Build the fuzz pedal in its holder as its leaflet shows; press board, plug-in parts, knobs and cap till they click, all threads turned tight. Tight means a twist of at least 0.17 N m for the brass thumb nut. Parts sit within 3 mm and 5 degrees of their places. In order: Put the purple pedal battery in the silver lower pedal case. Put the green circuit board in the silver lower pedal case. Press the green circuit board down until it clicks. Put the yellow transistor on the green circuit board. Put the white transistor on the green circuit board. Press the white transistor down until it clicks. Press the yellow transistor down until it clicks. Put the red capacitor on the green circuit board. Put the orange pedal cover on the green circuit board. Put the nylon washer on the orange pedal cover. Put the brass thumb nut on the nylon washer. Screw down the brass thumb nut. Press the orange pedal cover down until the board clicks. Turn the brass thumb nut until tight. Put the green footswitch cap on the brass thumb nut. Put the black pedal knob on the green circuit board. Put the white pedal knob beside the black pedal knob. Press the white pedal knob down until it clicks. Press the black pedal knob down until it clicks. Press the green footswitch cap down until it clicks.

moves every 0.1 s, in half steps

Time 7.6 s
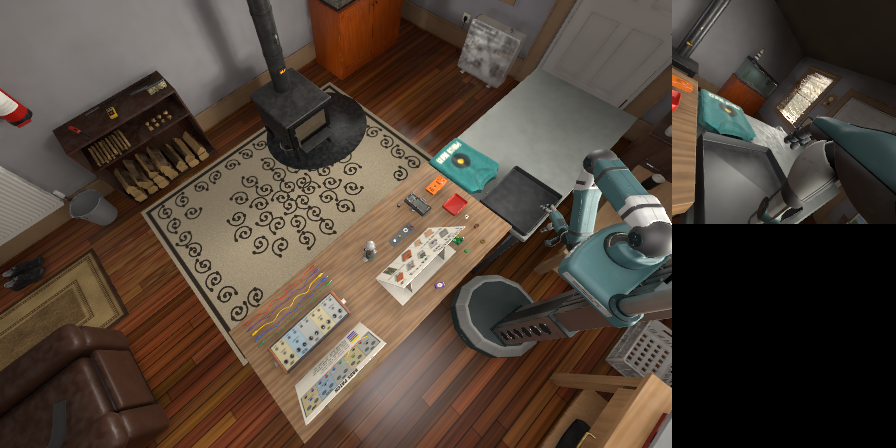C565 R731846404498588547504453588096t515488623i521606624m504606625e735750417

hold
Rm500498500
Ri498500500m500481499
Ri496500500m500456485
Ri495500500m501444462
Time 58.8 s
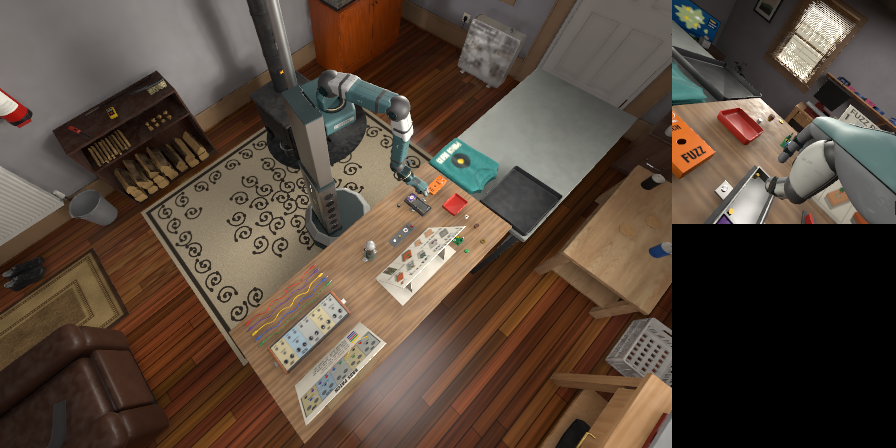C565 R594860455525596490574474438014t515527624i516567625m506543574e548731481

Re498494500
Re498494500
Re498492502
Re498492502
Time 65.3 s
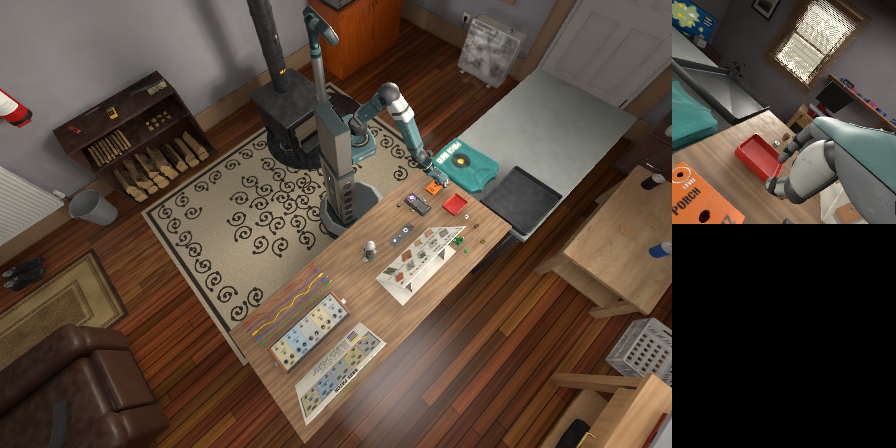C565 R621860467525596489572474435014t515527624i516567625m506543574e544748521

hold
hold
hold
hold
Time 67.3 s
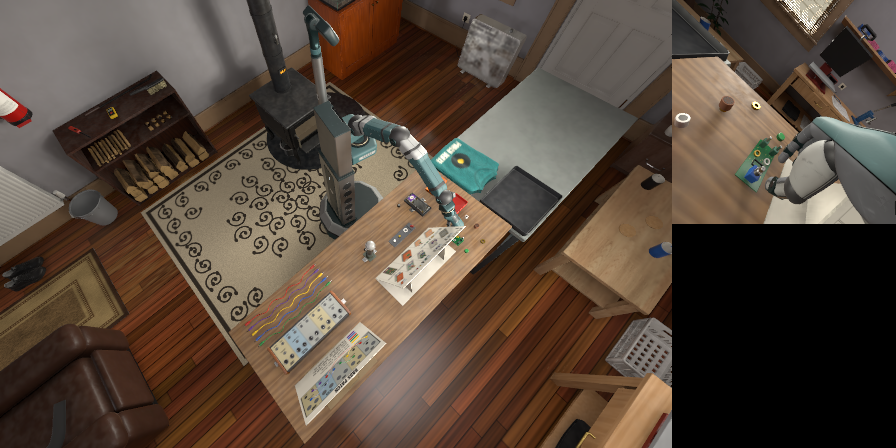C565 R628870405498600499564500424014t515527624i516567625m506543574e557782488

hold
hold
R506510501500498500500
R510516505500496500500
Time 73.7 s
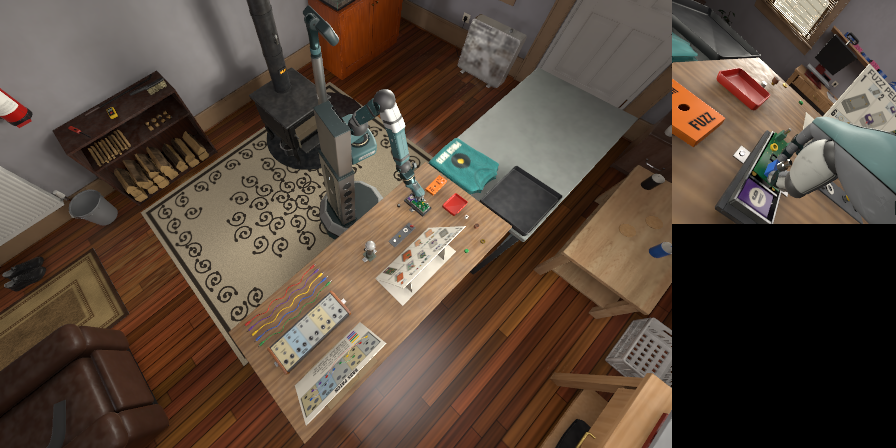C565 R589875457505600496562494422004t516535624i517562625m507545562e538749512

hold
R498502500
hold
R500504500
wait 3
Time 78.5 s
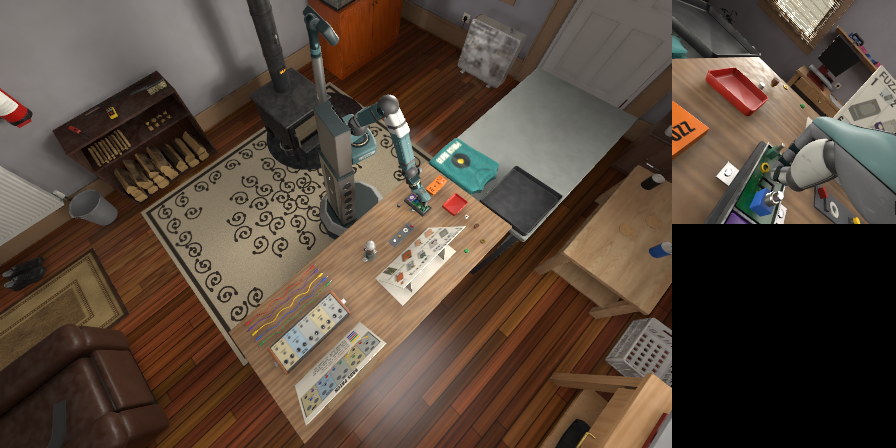C565 R596877450503600496564495423000t515540624i517551625m507543572e542753508

Rt500504499m500500497
Rt500504499i501496499m500500497
hold
R500504500m500501498
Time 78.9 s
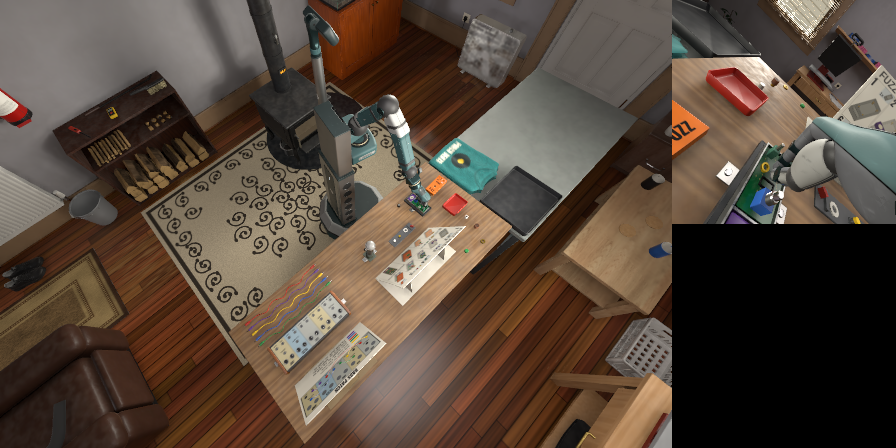C565 R596877450503600496564495423000t515540624i517551626m507543569e542753508

R498508498t500503499
R498512498
R500512500
R500514500i500497499
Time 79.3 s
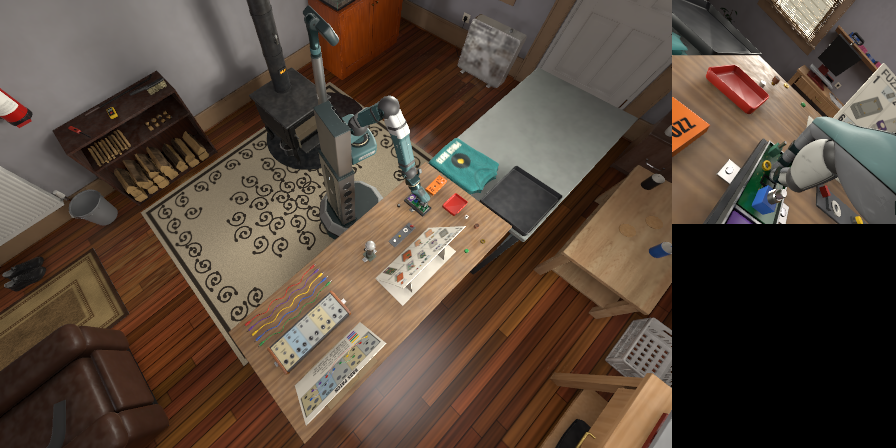C565 R595878449503600496564495423000t515539624i517551625m507544568e543753507

R500516500t501509497i501492497m500500501
R500520500t503520491i504481491m499500500
R500524500t504528486i506473485m500500498
Rt503524489i505479489
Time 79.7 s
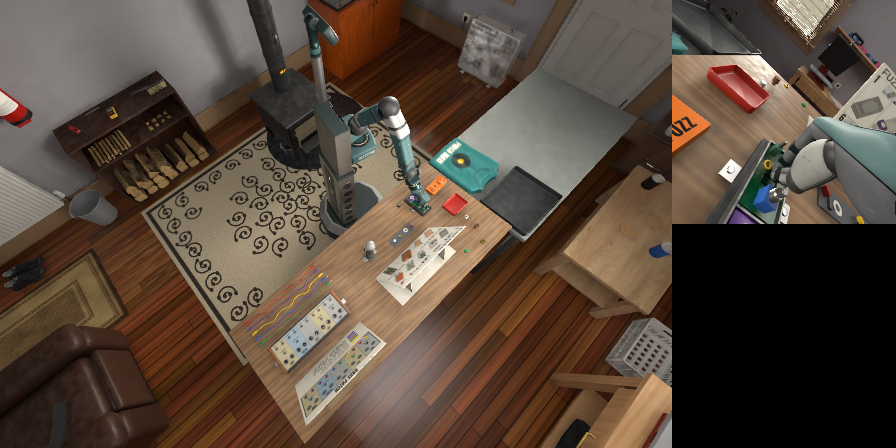C565 R595879450503600496564495423000t514541623i517549625m506544567e543754506

Rt504530484i506473483m500500497
Rt505528485i507474484m500500497
Rt504527484
R500516496t505526485i507476485m500501498
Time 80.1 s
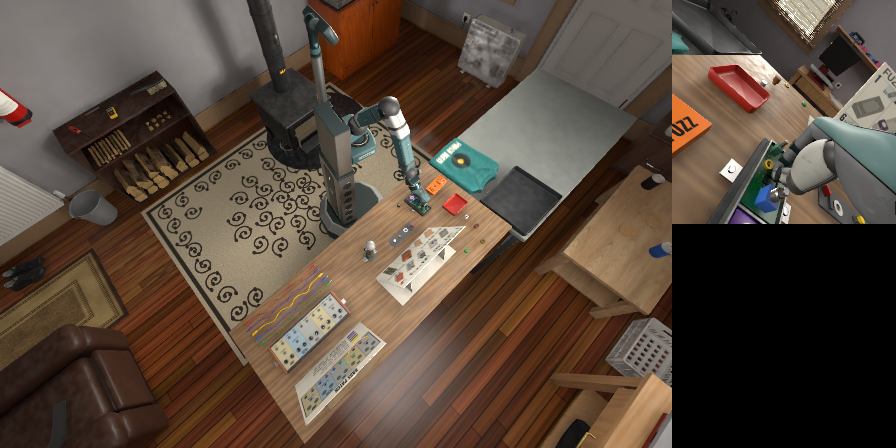C565 R595879450503600496564495423000t513542622i517549624m506544564e543754506

R500498498t503516490i505486491m500500502
R498472500t502496498i501505500m500500506
R500452500t502482501i500519503m500500507
R498446498500502498500t501482502i500520503m500500504
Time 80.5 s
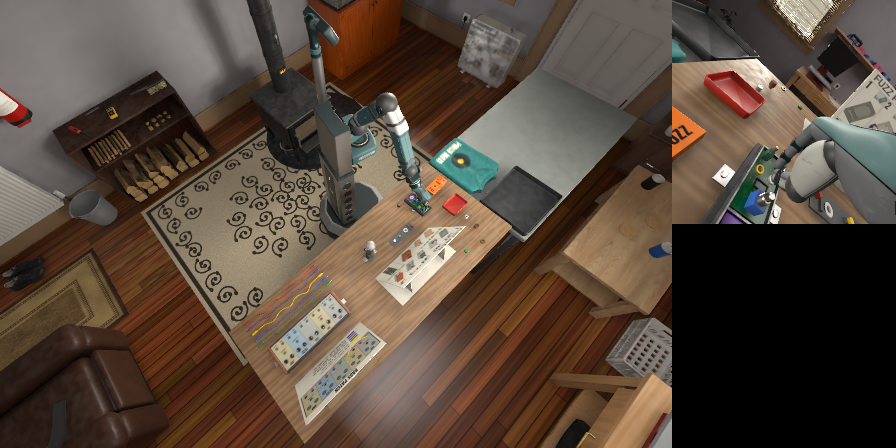C565 R595872449503600496564495423003t514534621i517559626m506544569e540751510

R482464479497514490500t500486503i499516503m500500502
R464484457496528480500t500495502i500506501m500500502
R453494442498536474500t500501501i499500500m500499505
R446498434498540472500i500497499m500499504
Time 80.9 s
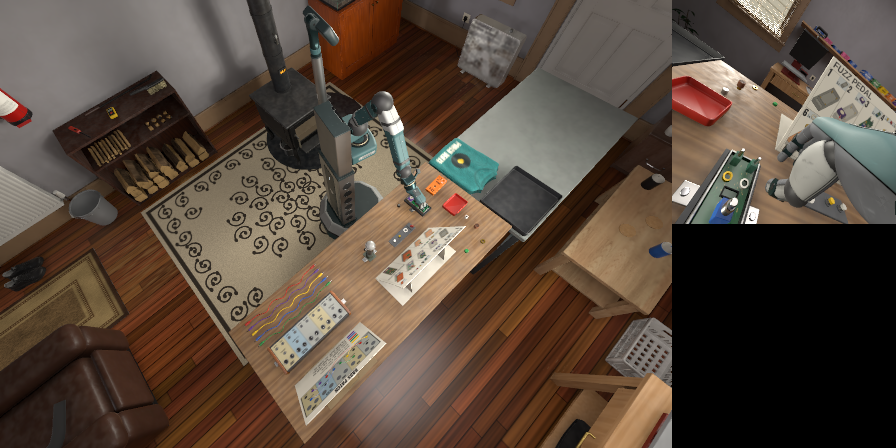C565 R588867440517598492544485412016t514525624i516569627m506543573e536749510

R442502429502544472500t500503500i499497499m500500503
R439508425508544473500
R439510421512544475500
R437512421514544477500t500501501
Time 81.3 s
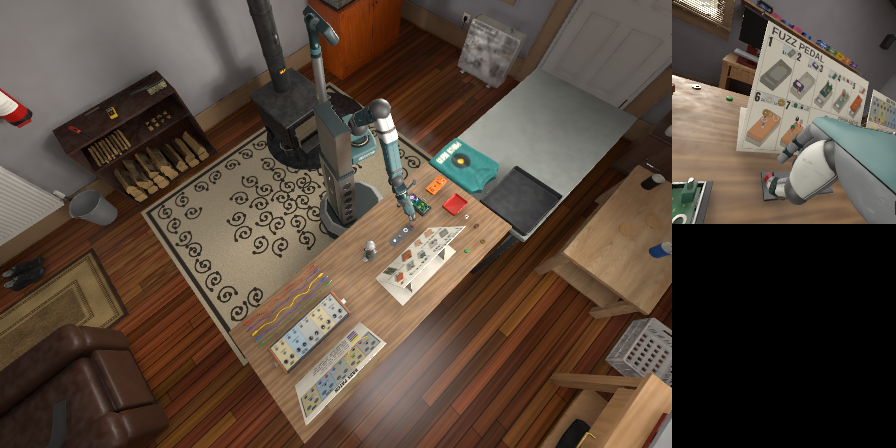C565 R577868423533594490510486401013t514528624i516567626m506544575e532752502

R435516421514544477500
R435518421512544475500t501501501
R438522427508542473500
R442526433504538474500t501501500
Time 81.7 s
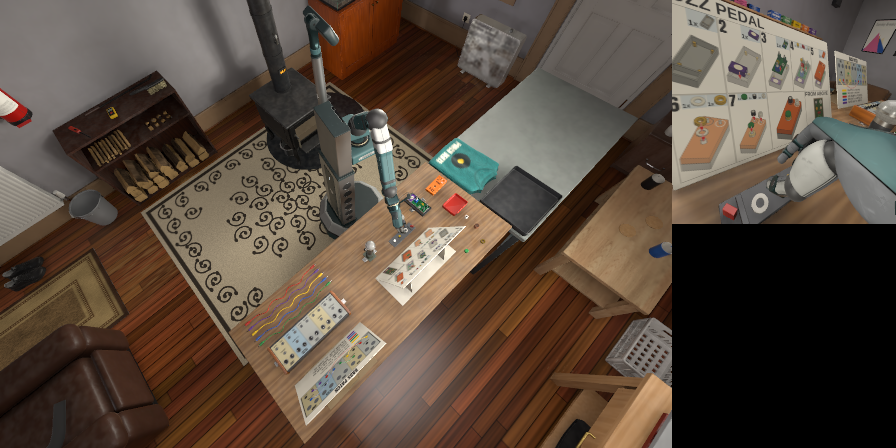C565 R565872407547587485476496403012t515528625i516567626m506544575e528758493

R449528444502532478500
R460524457500526482500
R476514476499514488500t500501500
hold
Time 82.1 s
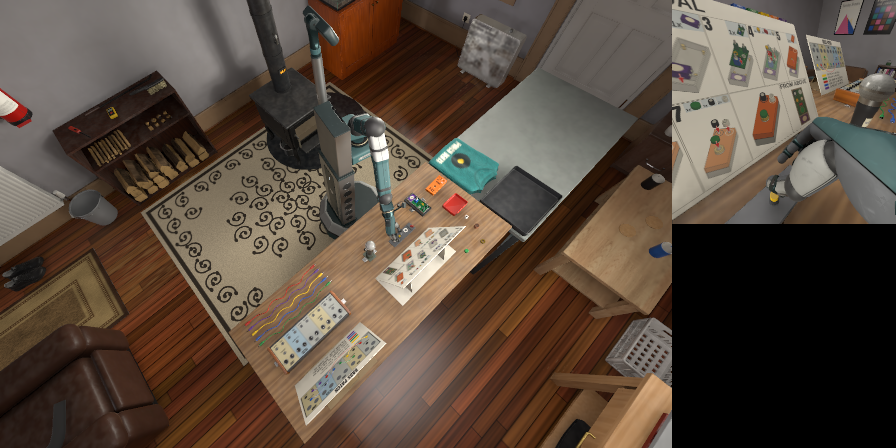C565 R559875399554581478461500408011t515529624i516567626m506544575e526763487

R496502498498500500500
hold
R498504502
R501510510496500498500
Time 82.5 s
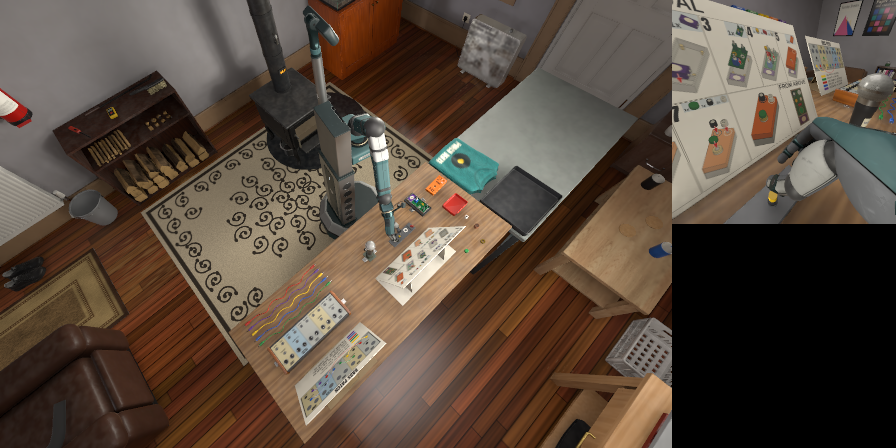C565 R559875399554581477462500408011t515530624i516567626m506544575e526763487

R504516518492498497500
R506522524490498497500
R506520522490498497500
R503520514
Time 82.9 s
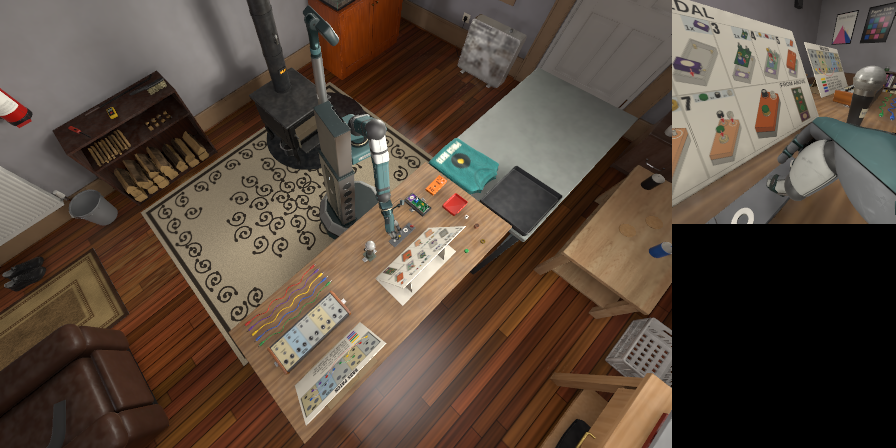C565 R560879404556578472463494408011t515530624i516567626m506544575e527765485

R501520506
R500520500
R500518500
R500512500
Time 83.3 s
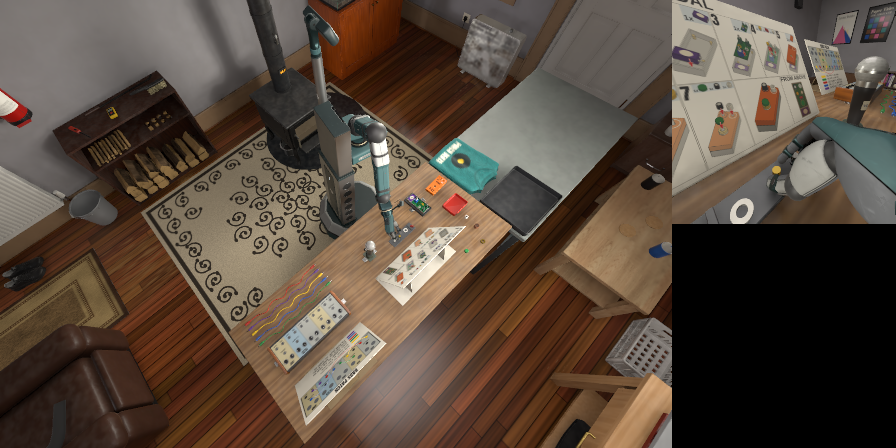C565 R560883404556578472463494407011t515530624i516567626m506544575e528767483

hold
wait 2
Rt500505500i500494500
R502502502
Rt500505500i500494500
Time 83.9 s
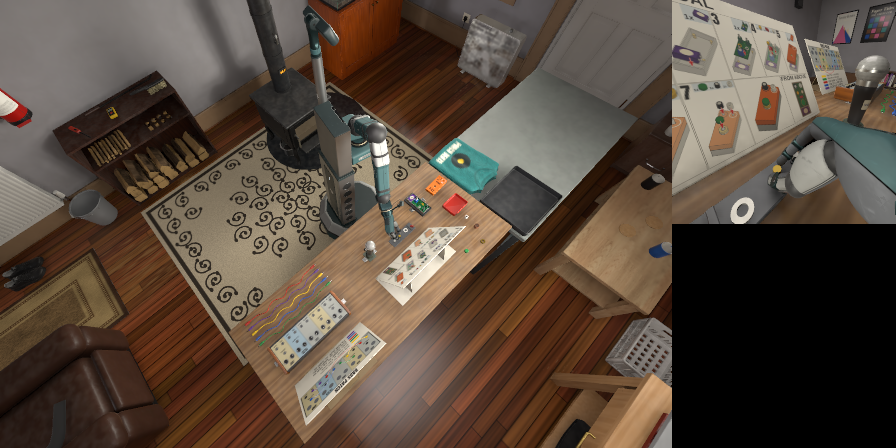C565 R560883404556578472463494407004t515534625i516562626m506544575e528768483

Rt500505500i501494500
R500502500498500500500t500505500i501494500
Rt500503500i501493500
R500502500t500503498i500495498m500500499
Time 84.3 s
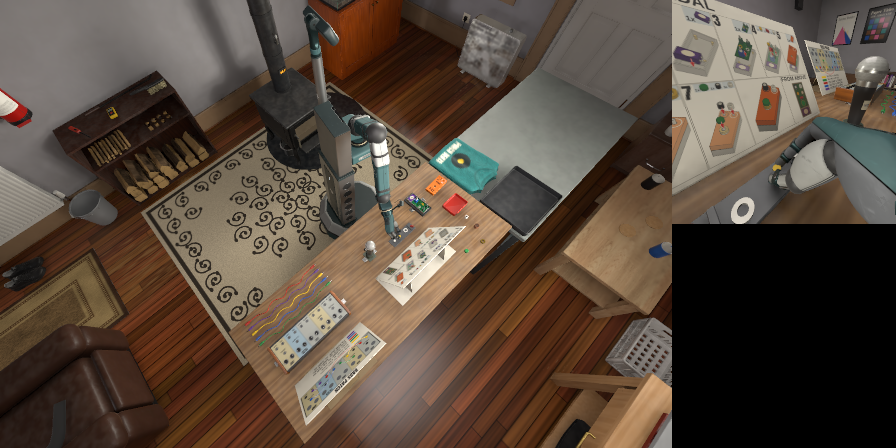C565 R560883404557577471463493407001t515536625i516559627m506544575e528768483

Rt500508497i501491496m500500497
R500500500i501491496
R500488500t501510497i501491497m500500497
R502476502m500500497
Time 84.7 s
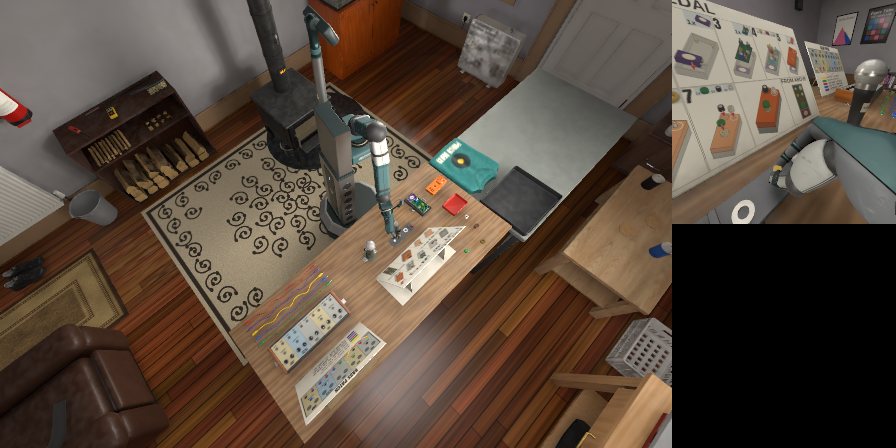C565 R560881404557577471463493407000t515535624i516558626m506544571e528767484

R511462513500498500500m500500497
R520450524500494500500
R529438536500492500500i502490497m500500497
R536428543500490500500
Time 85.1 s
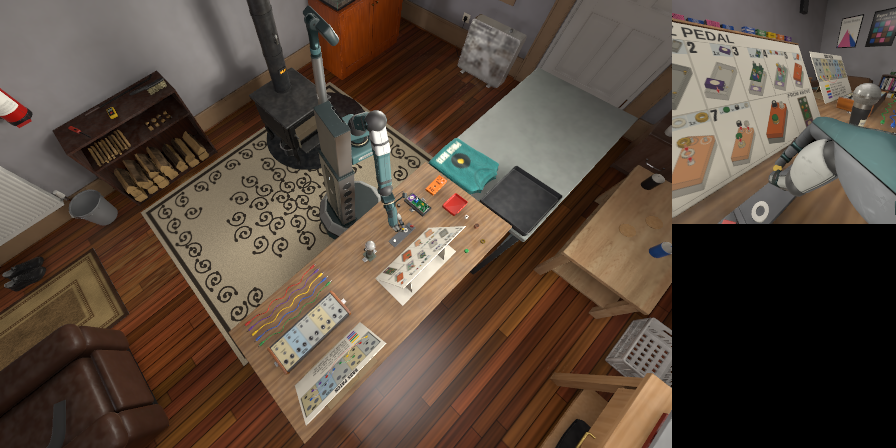C565 R565868410558577474467493406000t515536624i516557626m507544568e527758492

R542432551500490500500
R549442560500488500500m500500497
R556464567500484500500
R562484573500482498500
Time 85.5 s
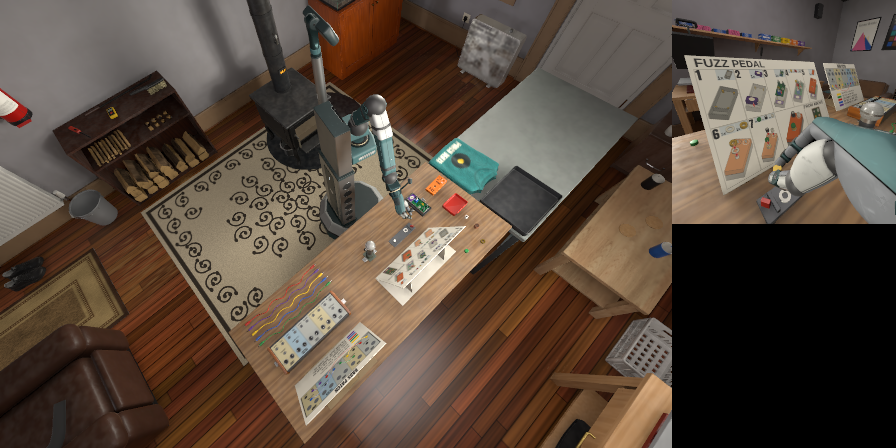C565 R575858424560577479476492403000t515536624i516557626m507544565e527749505

R567500575500482498500m500501498
R567510575500482498500
R562526573502482498500
R560540571502482498500
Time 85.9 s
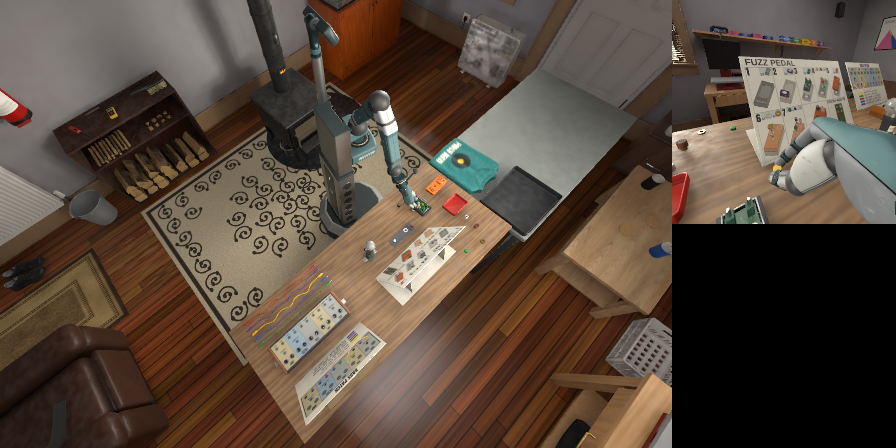C565 R588861440563577487489493401001t515536624i516557626m507545564e532748510

R553550562500484498500
R544552550500486500500
R533544539500490500500
R525534530500492498500
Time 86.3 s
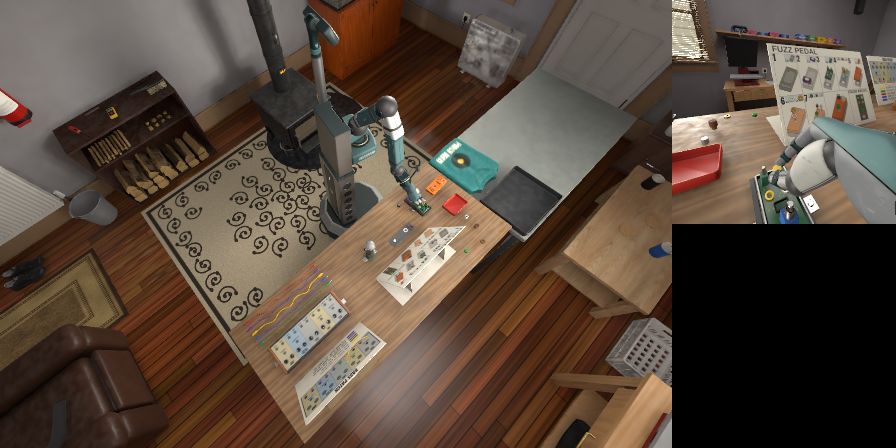C565 R596870450564576493499492400001t515536624i516557626m507545563e540753506

R516520519
hold
Rt503509497m500500499
hold
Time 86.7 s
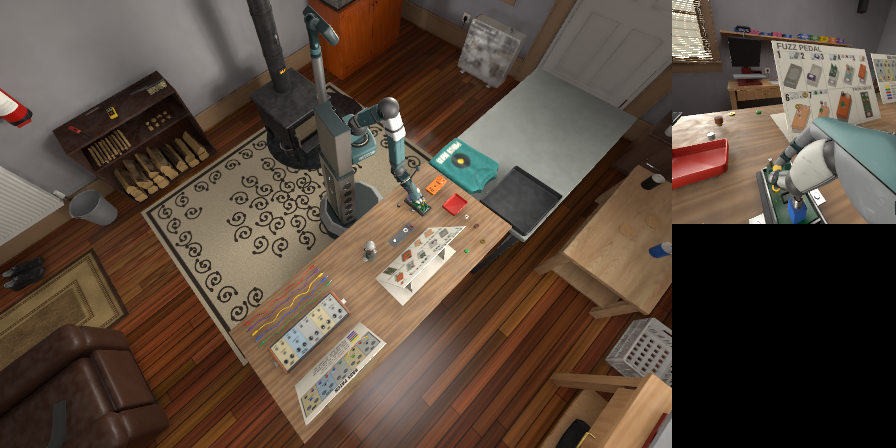C565 R597872451565576494500492400001t516536624i516557626m507545563e542754506

R502504500
R502506502
R500510504
R500516504
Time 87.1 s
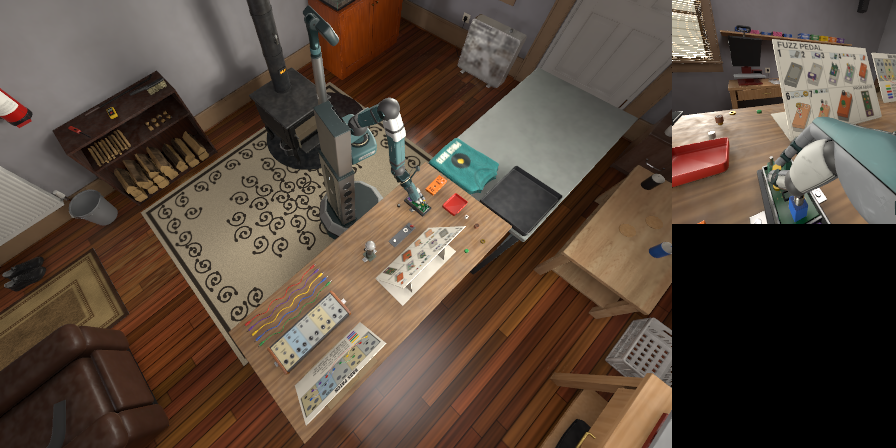C565 R597873452565576494500493400001t517535624i516557626m507545563e543755505

R500520502
R500520500
R500518500500500500500
R500512500t500509497i501491497
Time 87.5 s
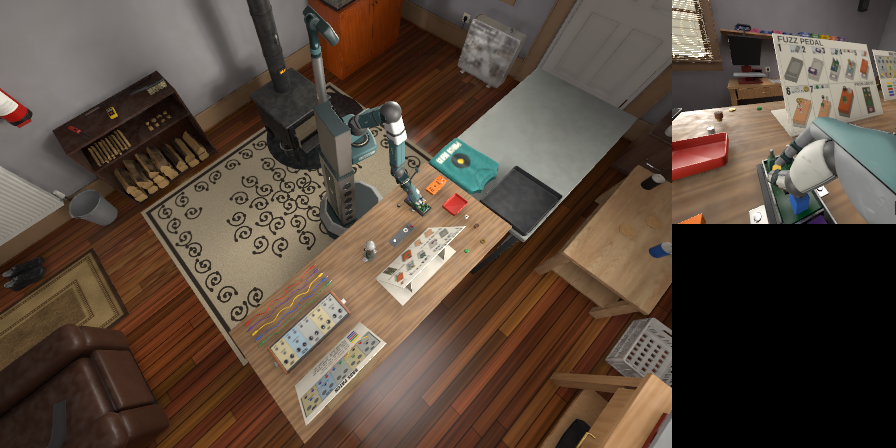C565 R597876452565576494500493400001t517535624i516557626m507545563e545757503

hold
hold
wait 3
R498502500
R498502502
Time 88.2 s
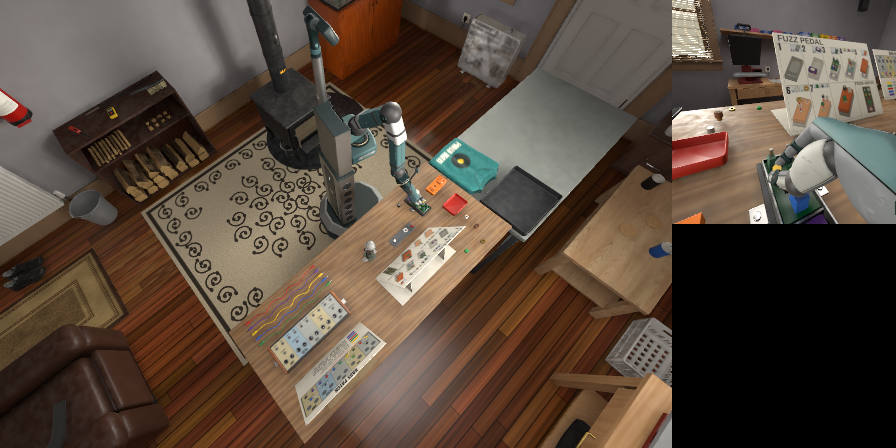C565 R597877452565576494500493400001t516535624i516557626m507545563e545758502

R498502500
R500502498
R502504498
R502504498
